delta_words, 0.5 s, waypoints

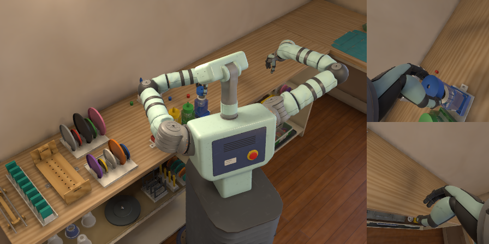R 453 1159 1660, 0 100 1, -23 -1 97, 30, tips 13 18 104, 20 61 105, 6 61 105. L 92 1189 1518, 0 100 0, 38 0 -92, 49, tips 13 -9 104, 20 -70 105, 6 -70 105. Base. Camera 1361, 0 68 73, 100 0 0

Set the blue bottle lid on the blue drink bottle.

R up 1 tipaway 0 close 1t500500500i500500500m500501500 L right 1 down 2 near 3 tipaway 2 tipleft 1 close 15t501483498i499509499m499509500
